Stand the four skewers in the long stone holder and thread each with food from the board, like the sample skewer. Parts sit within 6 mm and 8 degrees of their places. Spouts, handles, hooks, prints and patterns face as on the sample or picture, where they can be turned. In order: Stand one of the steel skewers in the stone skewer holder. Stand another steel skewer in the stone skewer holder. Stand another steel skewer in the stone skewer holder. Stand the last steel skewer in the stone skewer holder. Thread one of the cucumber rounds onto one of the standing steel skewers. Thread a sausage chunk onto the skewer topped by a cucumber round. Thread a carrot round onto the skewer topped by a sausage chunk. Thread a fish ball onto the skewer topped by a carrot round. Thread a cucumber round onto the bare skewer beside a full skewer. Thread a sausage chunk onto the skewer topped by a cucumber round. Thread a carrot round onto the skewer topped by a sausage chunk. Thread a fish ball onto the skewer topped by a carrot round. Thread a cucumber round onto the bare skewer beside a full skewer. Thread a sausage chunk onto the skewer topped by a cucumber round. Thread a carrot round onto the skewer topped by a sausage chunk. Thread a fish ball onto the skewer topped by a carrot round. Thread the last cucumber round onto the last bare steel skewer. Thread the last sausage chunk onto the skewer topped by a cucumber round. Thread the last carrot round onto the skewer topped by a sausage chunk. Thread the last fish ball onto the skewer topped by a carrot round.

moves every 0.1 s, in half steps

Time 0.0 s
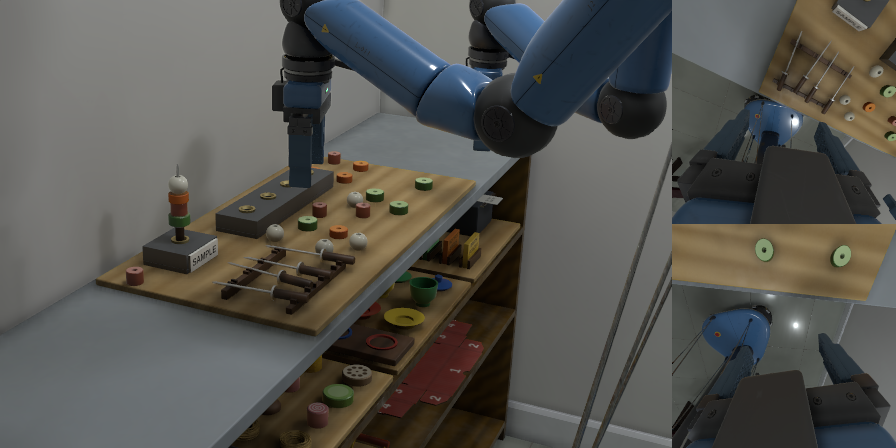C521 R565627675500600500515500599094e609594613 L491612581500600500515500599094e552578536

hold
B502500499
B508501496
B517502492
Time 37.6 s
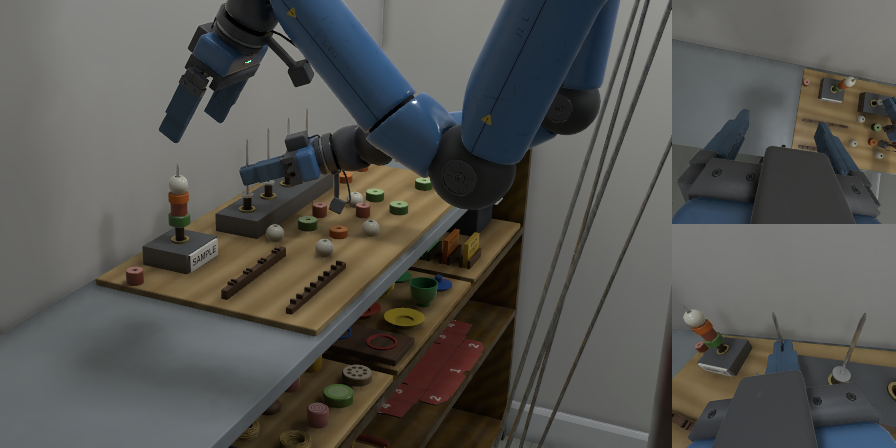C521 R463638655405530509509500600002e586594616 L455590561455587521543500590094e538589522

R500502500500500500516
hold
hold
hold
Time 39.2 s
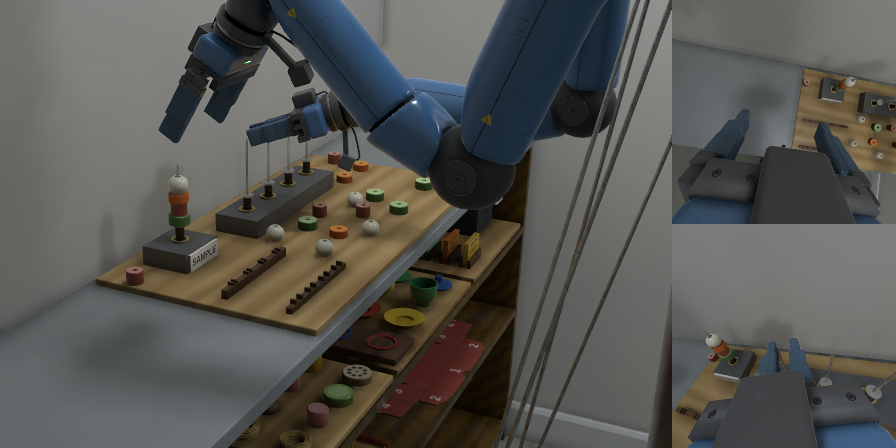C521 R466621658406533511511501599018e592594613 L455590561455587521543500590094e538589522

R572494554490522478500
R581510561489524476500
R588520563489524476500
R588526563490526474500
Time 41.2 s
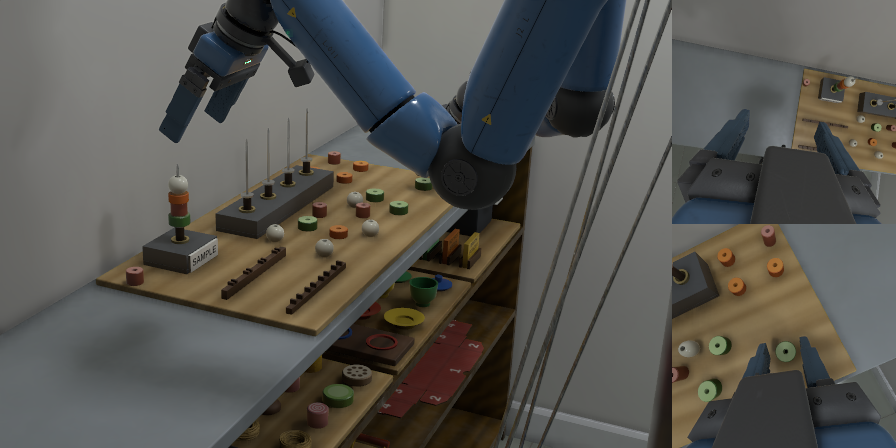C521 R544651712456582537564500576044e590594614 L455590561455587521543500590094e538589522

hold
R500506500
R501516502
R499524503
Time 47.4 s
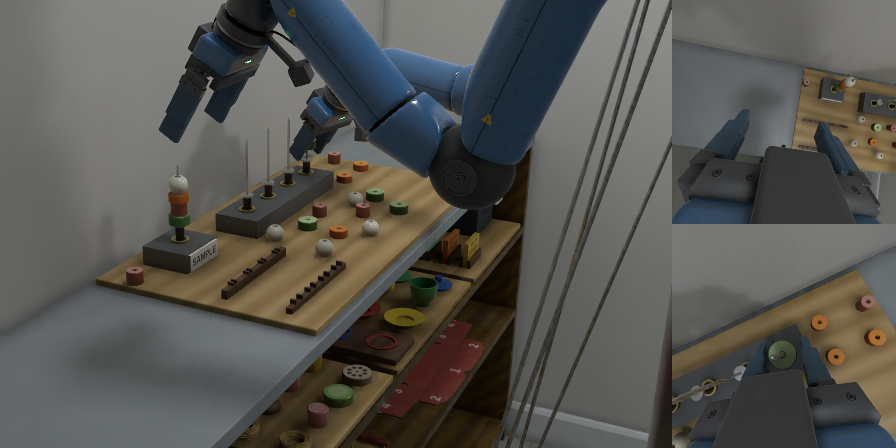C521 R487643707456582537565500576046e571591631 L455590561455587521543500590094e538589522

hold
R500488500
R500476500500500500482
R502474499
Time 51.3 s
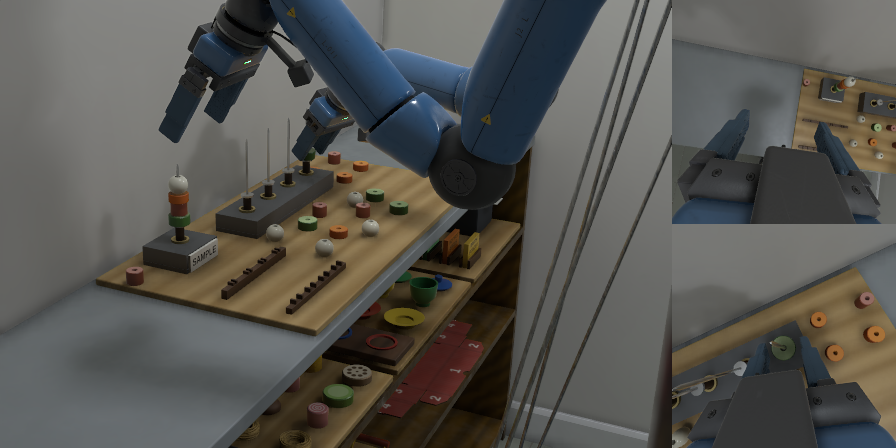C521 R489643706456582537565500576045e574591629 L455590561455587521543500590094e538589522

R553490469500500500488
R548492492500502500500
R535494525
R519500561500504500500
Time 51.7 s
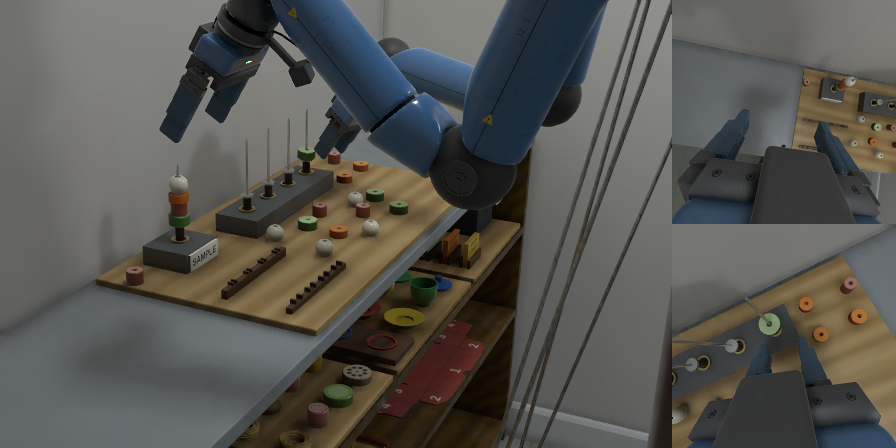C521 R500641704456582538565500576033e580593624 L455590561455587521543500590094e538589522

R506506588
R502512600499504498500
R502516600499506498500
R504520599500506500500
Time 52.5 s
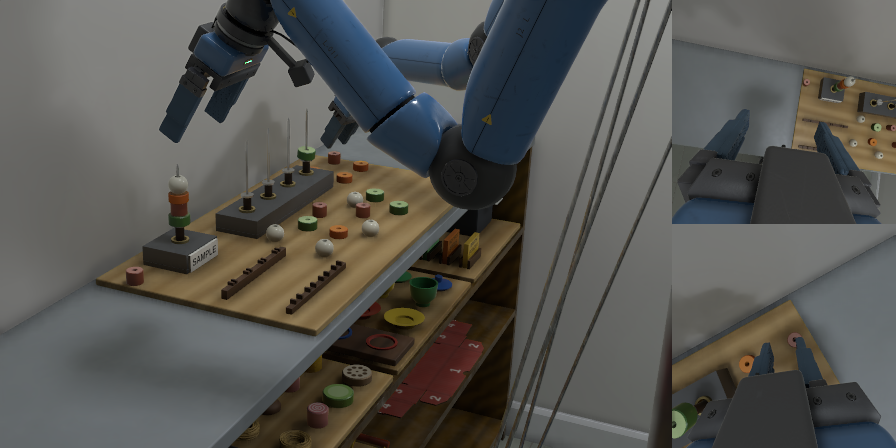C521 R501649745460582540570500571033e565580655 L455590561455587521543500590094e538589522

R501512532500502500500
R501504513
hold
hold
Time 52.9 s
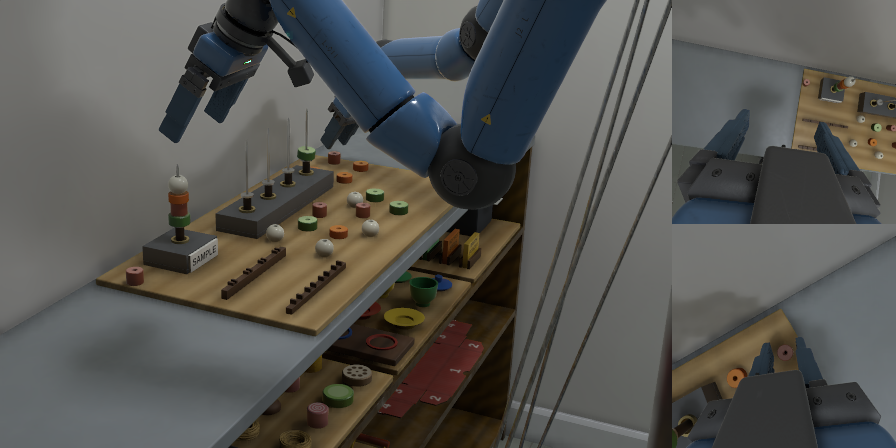C521 R501651750460582541571500570033e563577660 L455590561455587521543500590094e538589522

hold
R500508500
R500516500
R500524500
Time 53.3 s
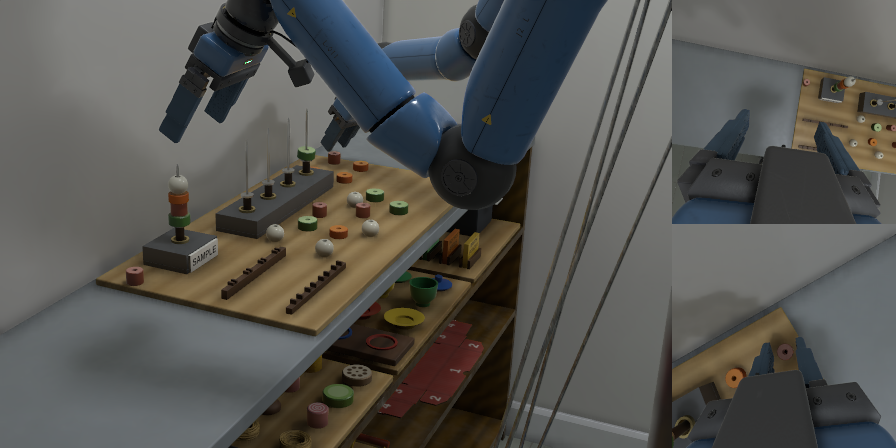C521 R501653749460582541571500570033e563576661 L455590561455587521543500590094e538589522

R502528499500500500487
R501524497
R500516500
R500510500
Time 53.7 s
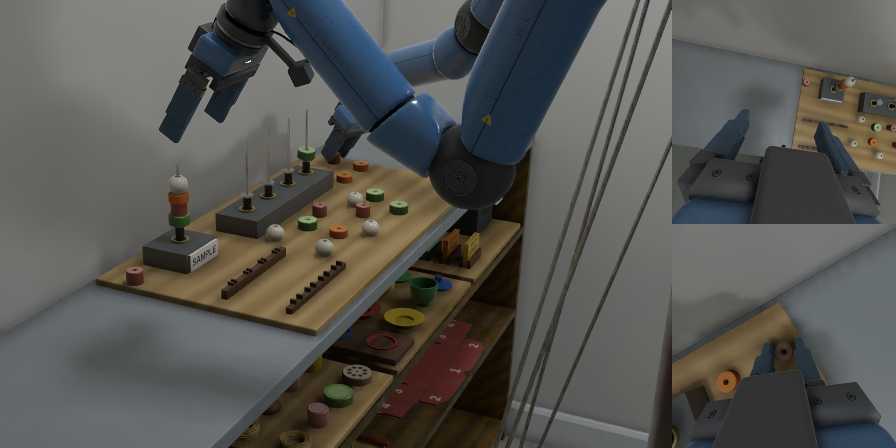C521 R501658749460582541571500570024e561574664 L455590561455587521543500590094e538589522

hold
hold
hold
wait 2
R500490500500500500500
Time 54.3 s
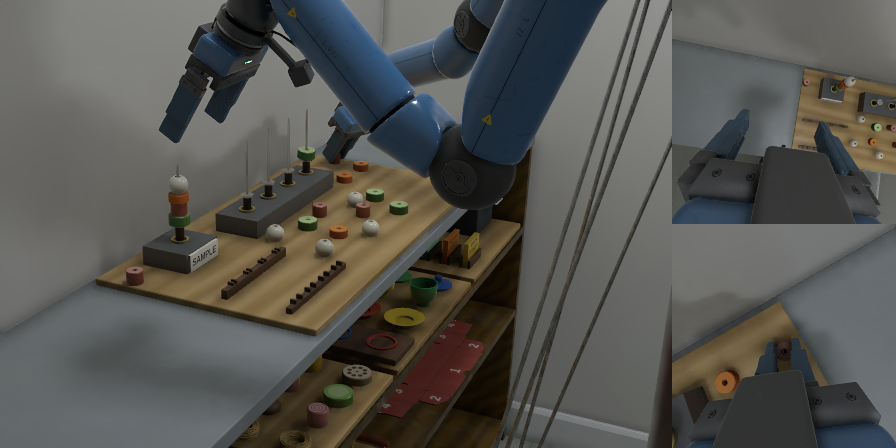C521 R501658749460582541571500570022e561574664 L455590561455587521543500590094e538589522

R499476498
R495454487
R491436471500498500500
R487426456
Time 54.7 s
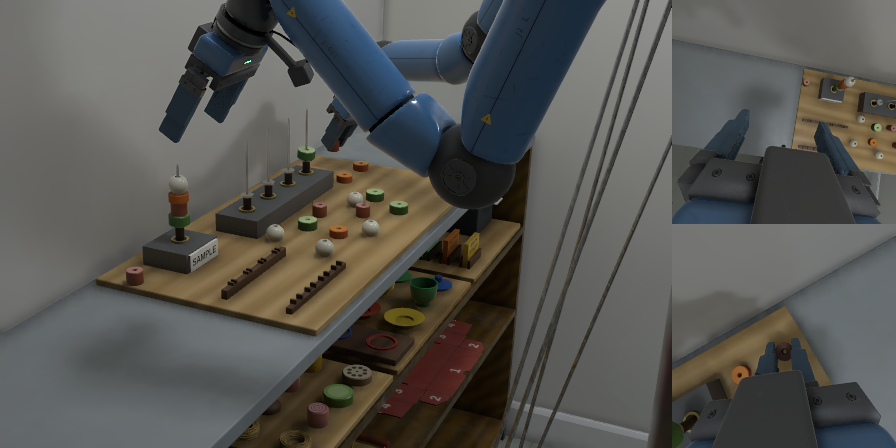C521 R500649746460582541571500571022e564580657 L455590561455587521543500590094e538589522

R481424443500496500500
R478428436
R477432434500496500500
R476434432500496500500
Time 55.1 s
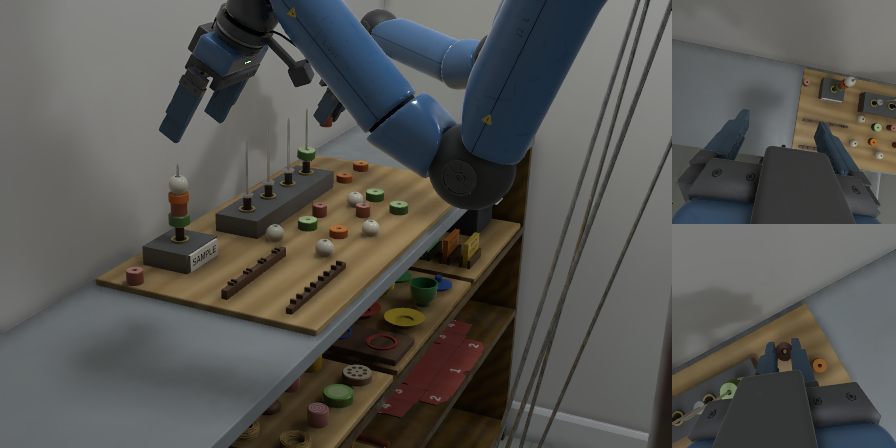C521 R496633733459582540569499573022e567586645 L455590561455587521543500591094e538589522

R476436430498496501500
R474438426498494501500
R474442426
R476452430500496500500
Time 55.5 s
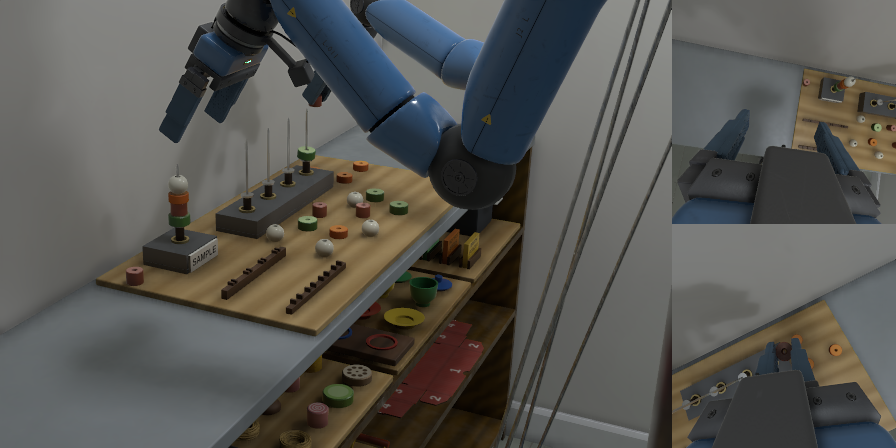C521 R491619717457582538567500575022e568589637 L455590561455587521543500591094e538589522

R479466439500496500500
R485488461
R493508481500498500500
R498510494
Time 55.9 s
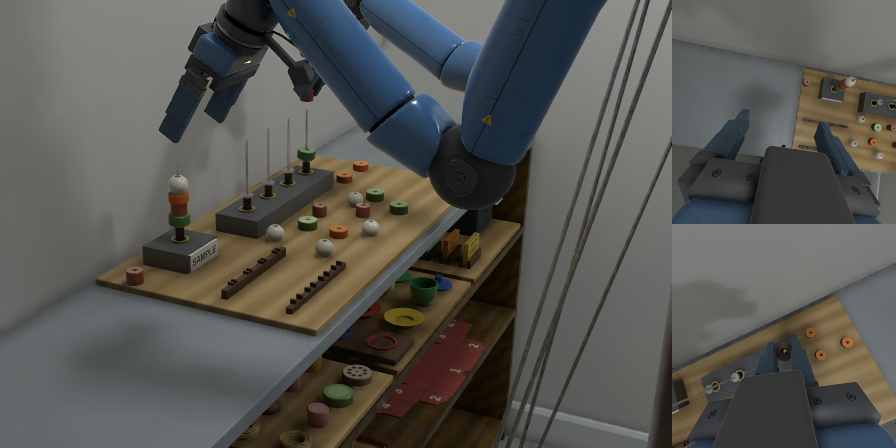C521 R487616707457582538565499576022e569590633 L455590561455587521543500590094e538589522

hold
hold
hold
R499508498
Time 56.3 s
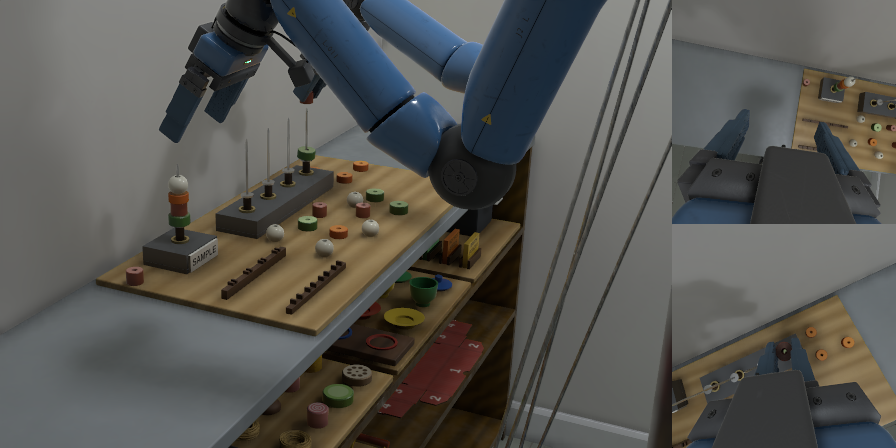C521 R487616707457582538565499576022e569590633 L455590561455587521543500590094e538589522

R499516498498498501500
R500520500
R501520502
R500530500
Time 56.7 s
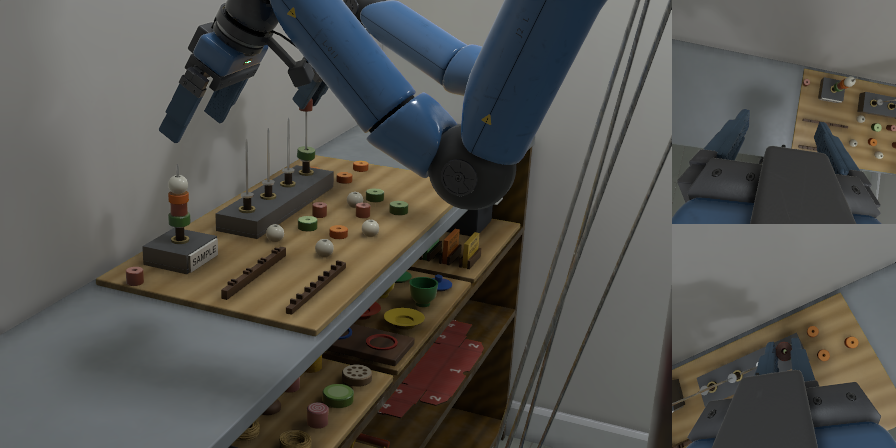C521 R487620707456582537564500577022e570590633 L455590561455587521543500590094e538589522

R502542499
R502554499
R500562500500500500500
R500562500
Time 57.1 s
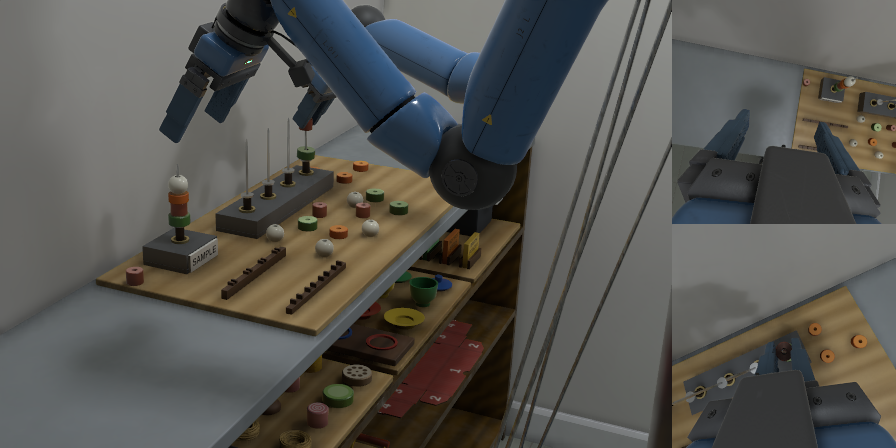C521 R487629707456582537564500577022e571590632 L455590561455587521543500590094e538589522

R501556497
R501542497
R502528499
R500516500
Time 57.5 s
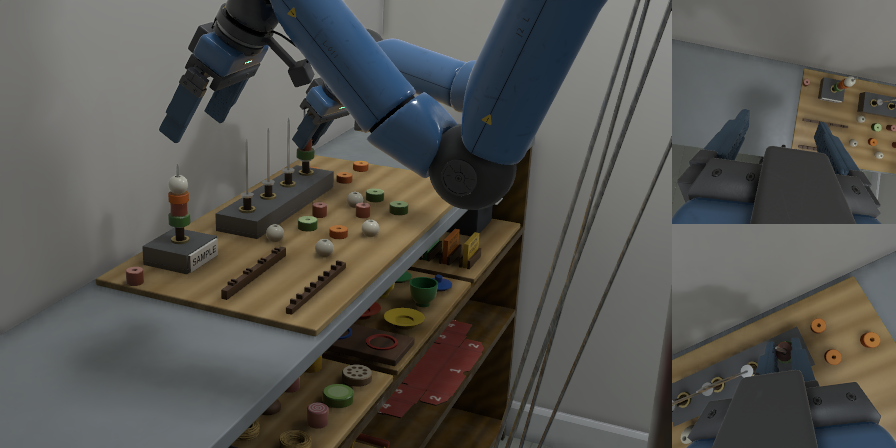C521 R487639707456582537564500577022e571591631 L455590561455587521543500590094e538589522

hold
hold
hold
R500504500499500498514
R502500499
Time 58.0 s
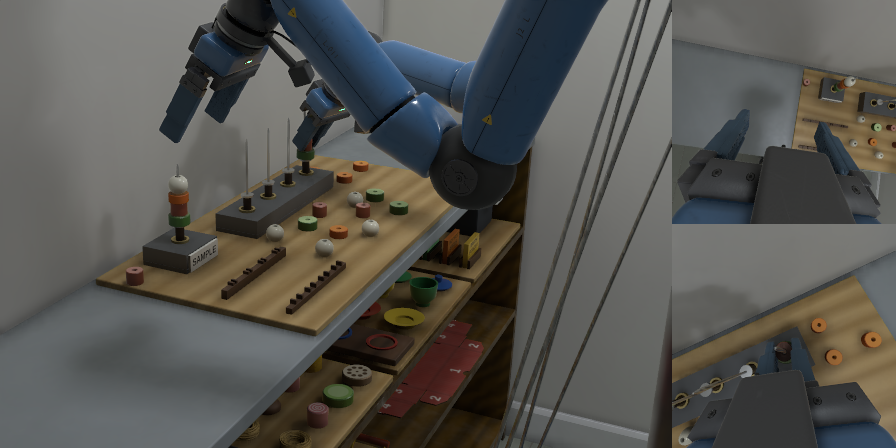C521 R487639707456582537564500577022e571591631 L455590561455587521543500590094e538589522

hold
hold
hold
hold
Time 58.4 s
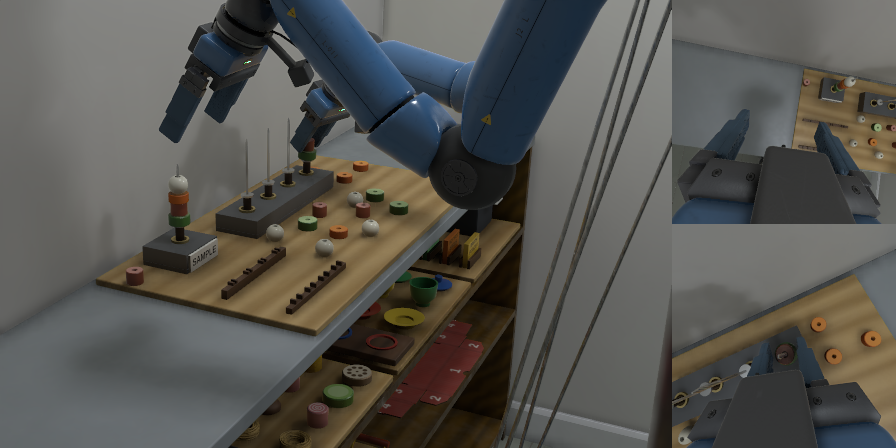C521 R487640707456582537564500577036e572591631 L455590561455587521543500590094e538589522

hold
hold
hold
hold
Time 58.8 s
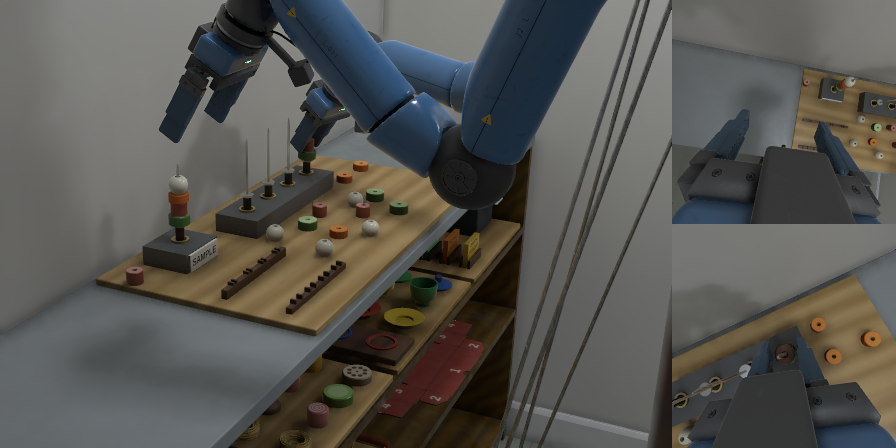C521 R487640707456582537564500577036e571591631 L455590561455587521543500590094e538589522

hold
hold
hold
R508498493
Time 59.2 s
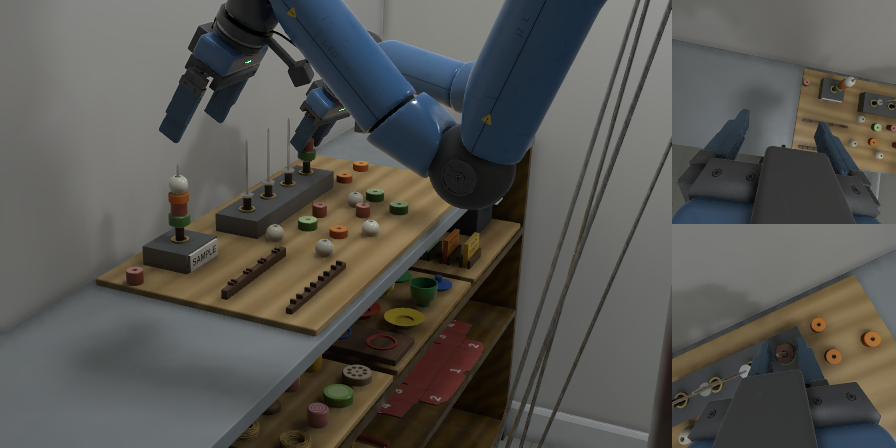C521 R487640707456582537564500577036e571591631 L455590561455587521543500590094e538589522

R521496483
R542494475
R557496476500500500504
R561506503
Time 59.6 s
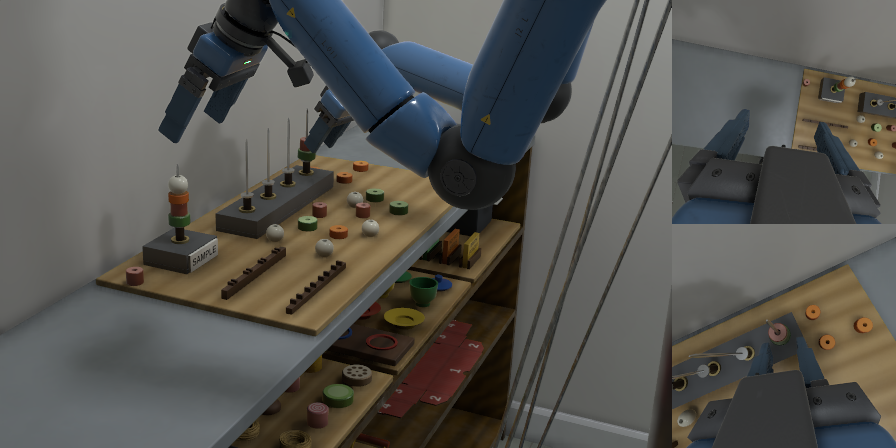C521 R496639703456582537564500577036e578593625 L455590561455587521543500590094e538589522

R557516538
R548526570
R535530587
R530532591
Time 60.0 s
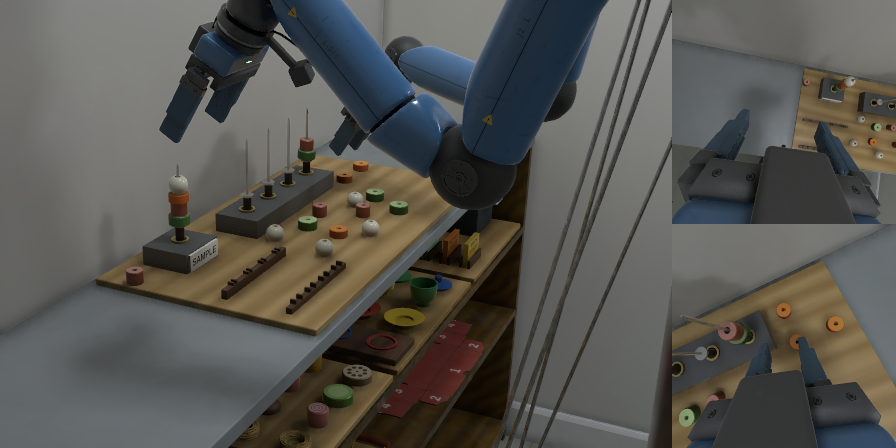C521 R506643713456582537564500577040e579592630 L455590561455587521543500590094e538589522

R532530589
R531526582
R528522573
R519514550
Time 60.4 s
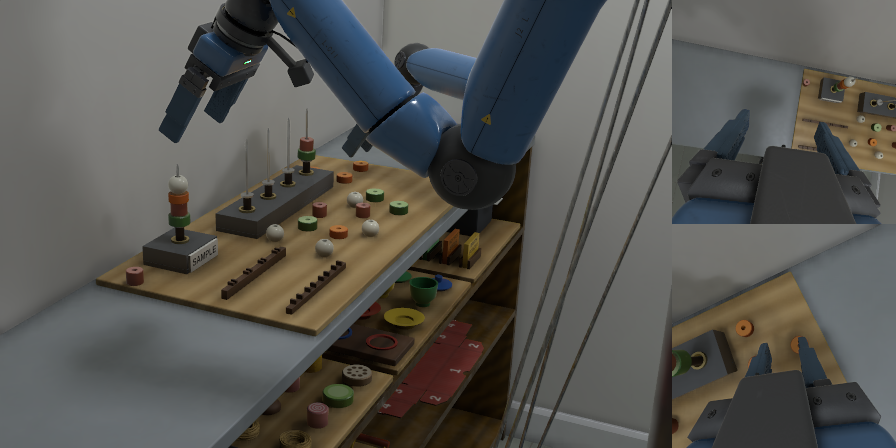C521 R513650735456582537564500577040e575588643 L455590561455587521543500590094e538589522

R511508530
R505504513
hold
hold
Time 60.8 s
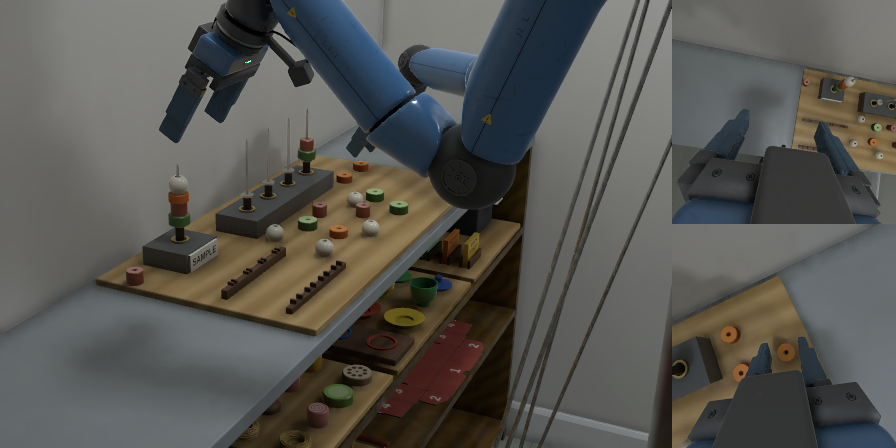C521 R514651739456582537564500577040e574587647 L455590561455587521543500590094e538589522

hold
hold
hold
hold
hold
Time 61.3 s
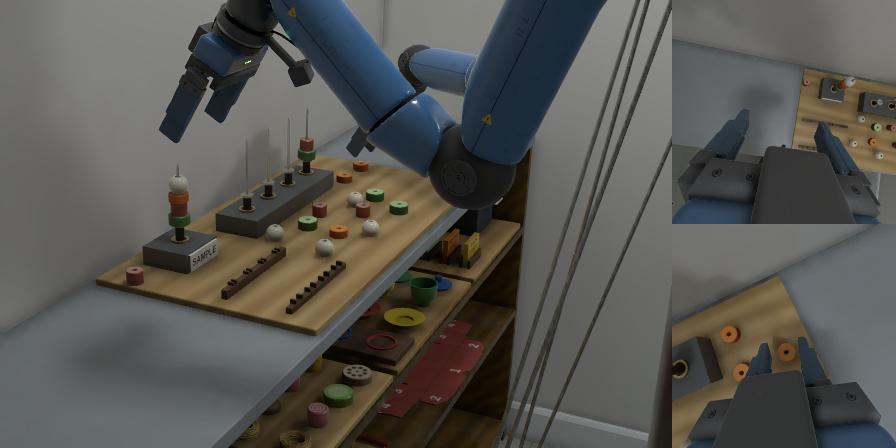C521 R514651739456582537564500577040e574587647 L455590561455587521543500590094e538589522

R500506500
R500516500
R500524500
R500528500500502500492
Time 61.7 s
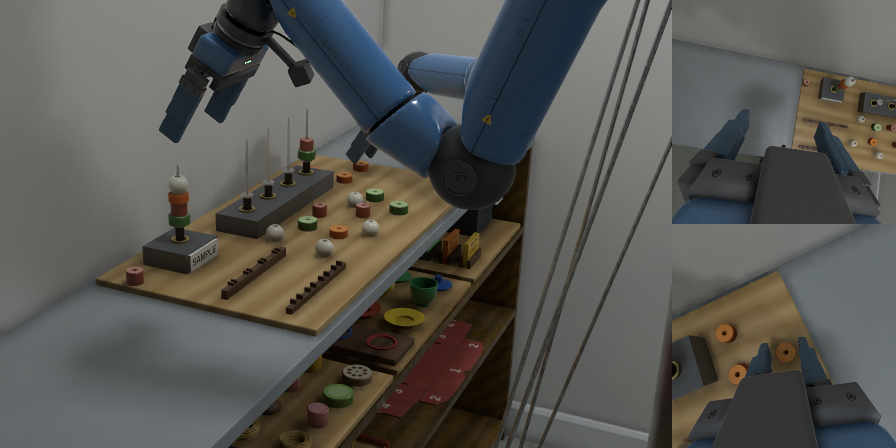C521 R514656739456582537564500576040e573586648 L455590561455587521543500590094e538589522

R500524500
R500518500
R500508500
R500502500500500500492
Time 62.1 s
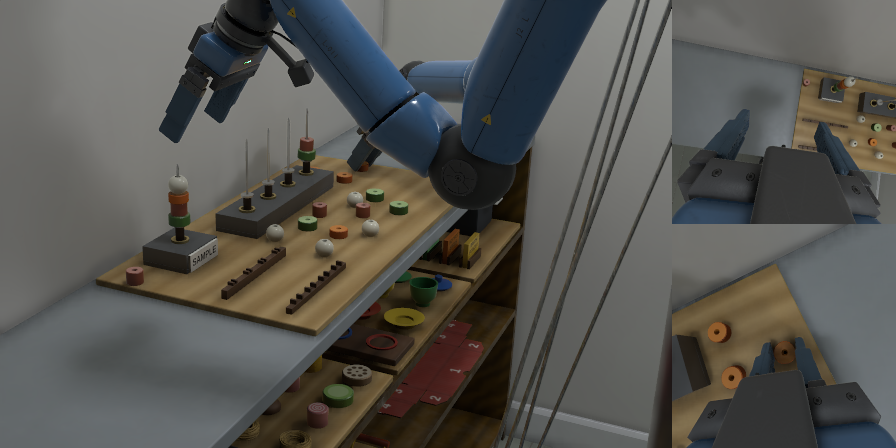C521 R514659739457582537565500576032e573586649 L455590561455587521543500590094e538589522

R500498500
hold
hold
R500500500500500500492
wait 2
R500488500
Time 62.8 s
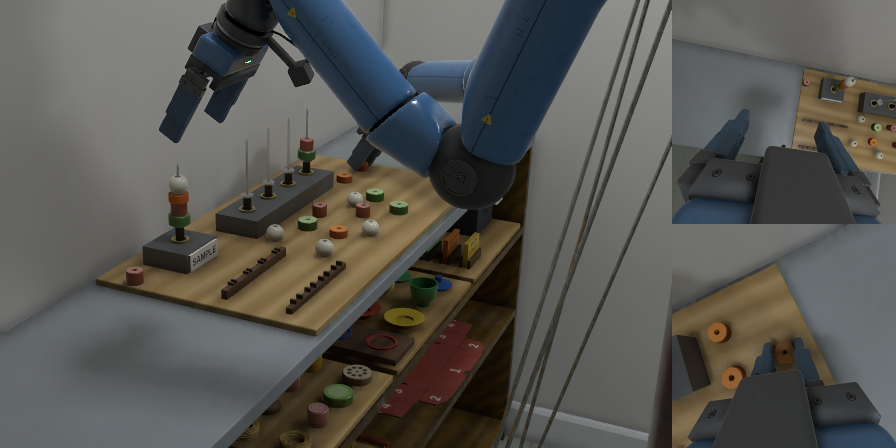C521 R514659739457582537565500576029e573586649 L455590561455587521543500590094e538589522

R499472498
R492452490
R485436482
R476426471
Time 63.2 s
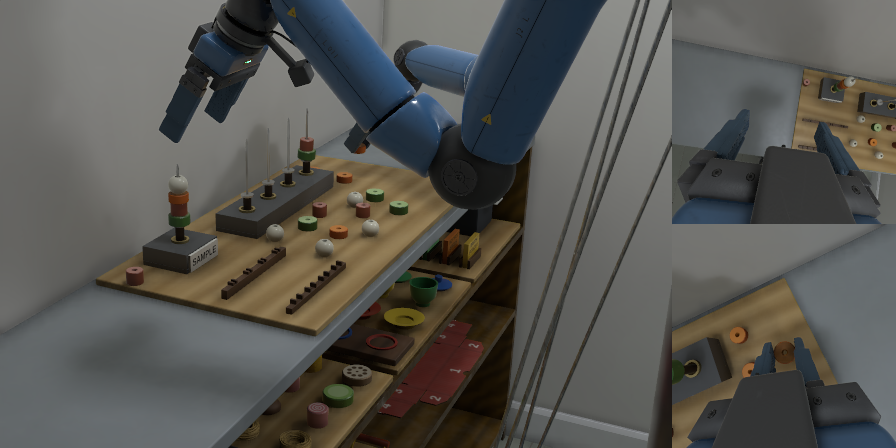C521 R512647736457582537565500576029e574587645 L455590561455587521543500591094e538589522

R468420461
R461420455
R461424453
R458430452
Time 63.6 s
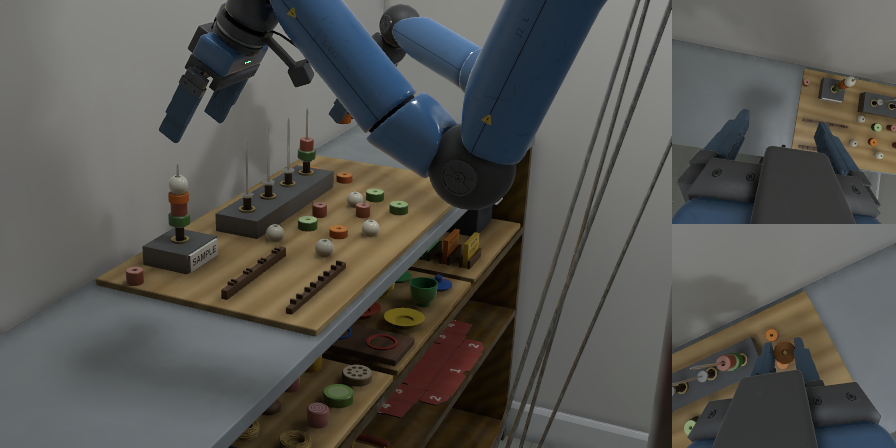C521 R503629726457582537565500576029e574589639 L455590561455587521543500591094e538589522

R455434449
R451440444
R449446440
R451460444
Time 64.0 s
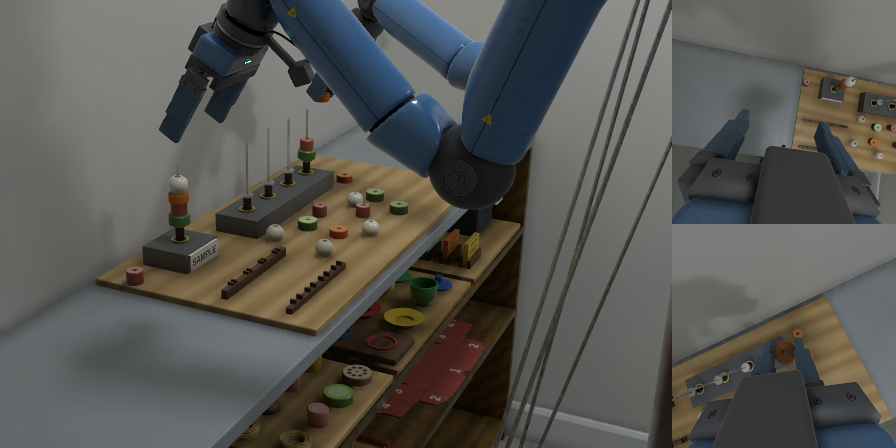C521 R492617713457582537565500576029e571590635 L455590561455587521543500591094e538589522

R458478452
R473496469
R488510485
R496512495
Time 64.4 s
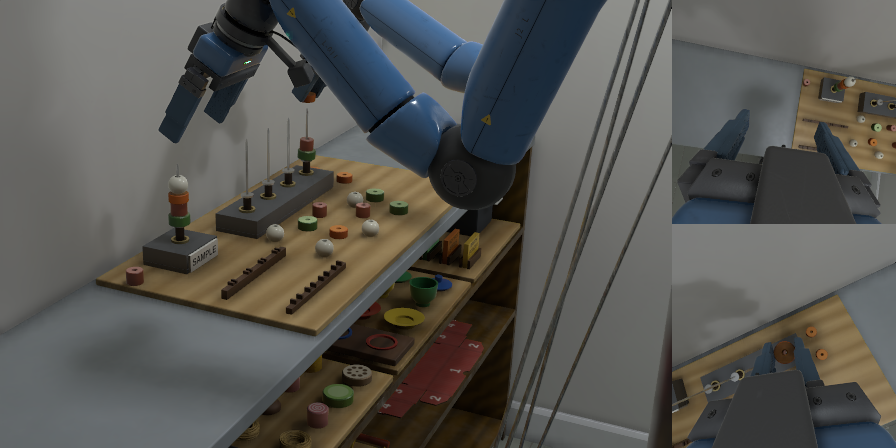C521 R487616707457582537565500576029e569590633 L455590561455587521543500590094e538589522

R500504500501498502500
hold
hold
R500508500
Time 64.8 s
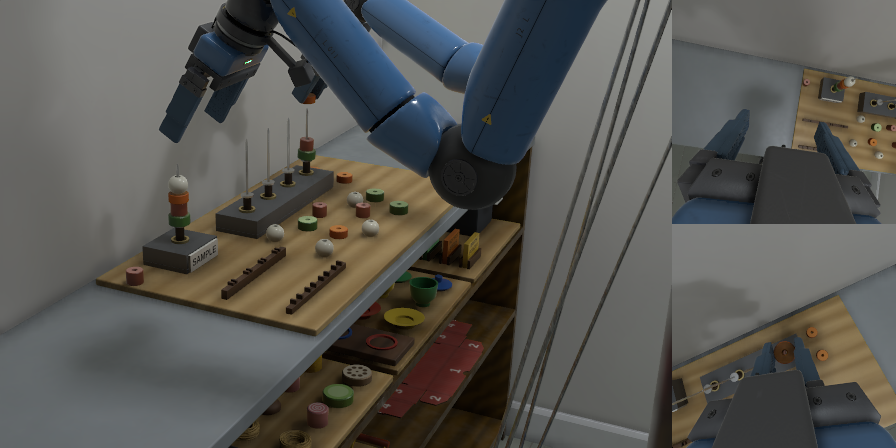C521 R487617707456582537564500577029e570590633 L455590561455587521543500590094e538589522

R500518500499500498500
R500522500
R498522501
R500536500
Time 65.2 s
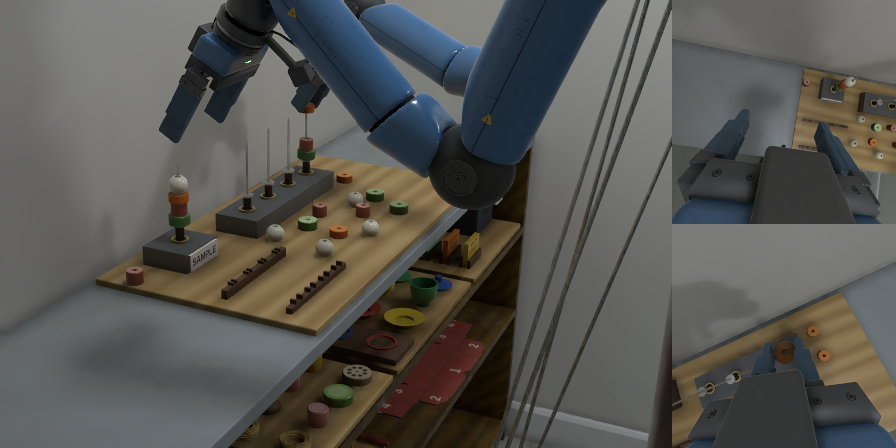C521 R487622708456582537564500577029e570590633 L455590561455587521543500590094e538589522

R502550499
R502558499
R502558499
R502546499
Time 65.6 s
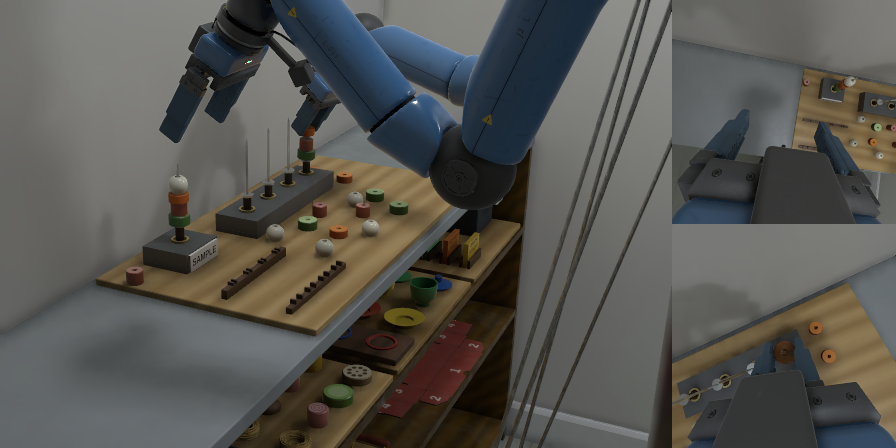C521 R487633707456582537564500577029e571590632 L455590561455587521543500590094e538589522

R500532500
R500518500
R501514497497500499500
R502514499
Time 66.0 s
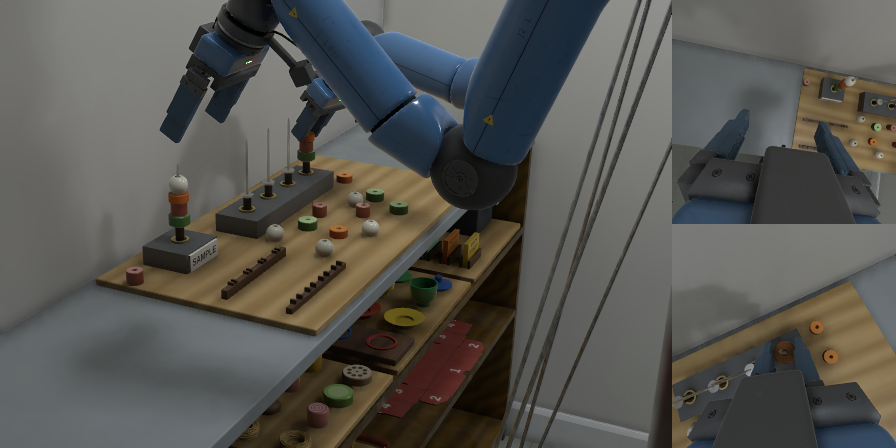C521 R487635707455581537564500577029e571591631 L455590560454586521543500590094e538589522

hold
hold
hold
R502506499499500498513
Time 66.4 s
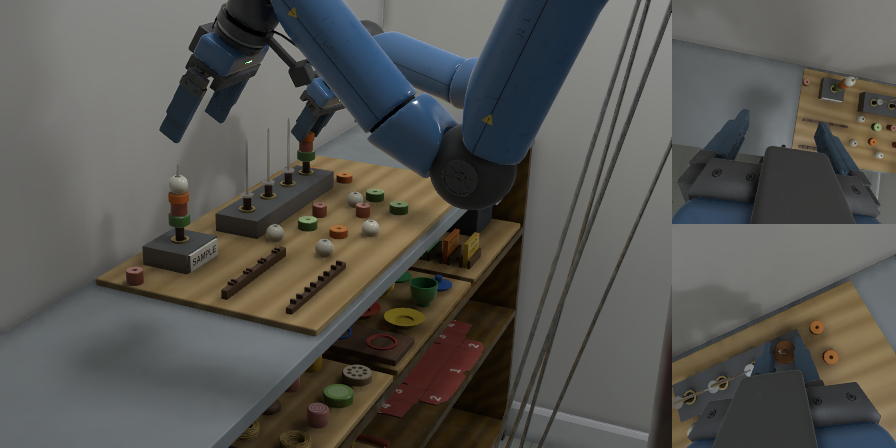C521 R487635707456582537564500577029e571591631 L455590561455587521543500590094e538589522

R502500499
R500500500
hold
hold
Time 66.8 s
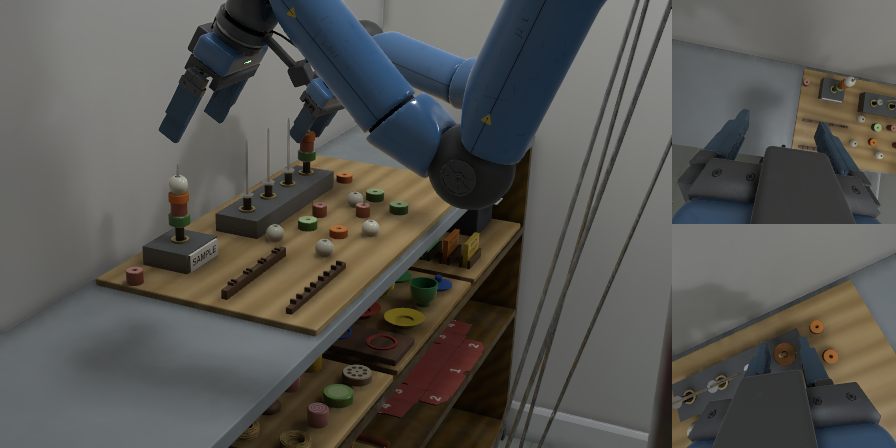C521 R487635707456582537564500577042e571591631 L455590561455587521543500590094e538589522

hold
hold
hold
hold
R508498493
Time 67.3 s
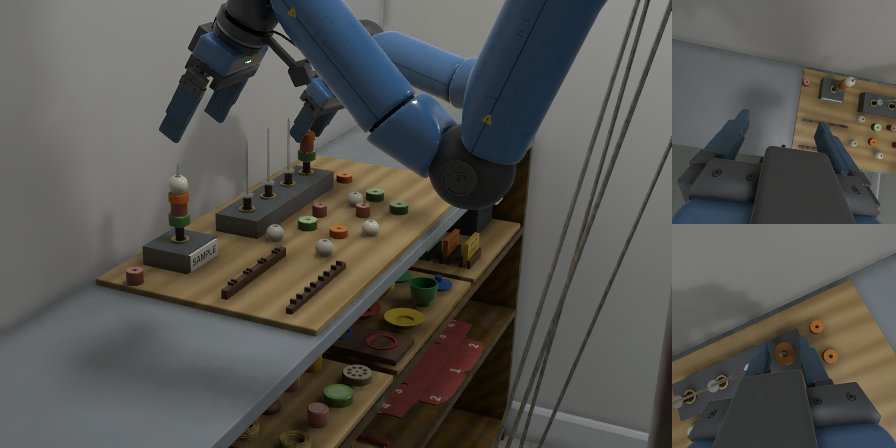C521 R487635707456582537564500577042e571591631 L455590561455587521543500590094e538589522

R521500481500500500495
R537510467497500499500
R552526452497500497500
R559540441495500493500
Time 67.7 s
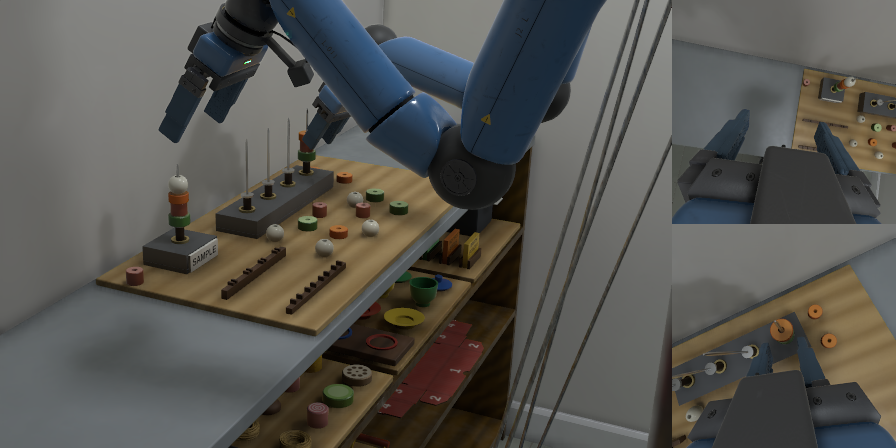C521 R495638700457583536564500577037e578593625 L455590561455587521543500590094e538589522

R560550439495500493500
R555552443493500494500
R548546452493500494500
R534532466496500495500
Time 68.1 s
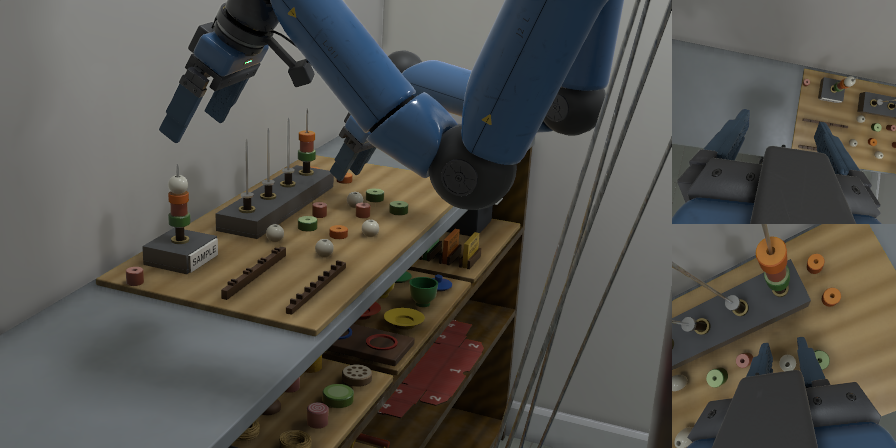C521 R507648688462587532564500577037e589594615 L455590561455587521543500590094e538589522

R519520478
R509510490499500498500
hold
hold
